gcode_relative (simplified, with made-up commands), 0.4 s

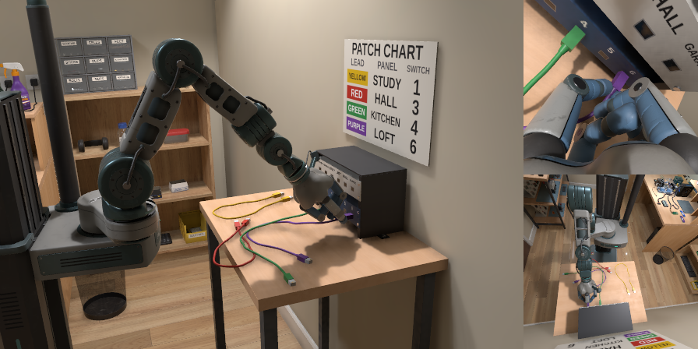R 627 -97 904, 65 8 -76, 12 -99 0, 2, tips 0 -10 157, -15 0 130, 0 12 157, 23 0 97. Base. Camera 234 -1149 1372, 18 94 -30, 98 -20 -4

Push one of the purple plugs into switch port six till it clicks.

G91 G1 X-7.6 Y-1.0 Z0.0 A0.0 B0.0 C0.0 S0.0
M100 (thumb) 0.0 -9.5 3.4
M100 (middle) 0.0 5.5 3.3
M100 (base) 0.3 0.0 0.0
